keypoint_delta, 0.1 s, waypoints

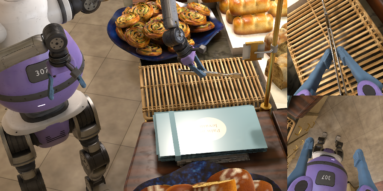R -325 1019 1215, 0 100 0, -89 0 -46, 100. L 163 1269 1579, 55 83 -10, -19 0 -98, 11. Camera 1324, -4 66 75, 100 7 0

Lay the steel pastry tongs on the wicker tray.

R500500500 L499486499504500513500500491
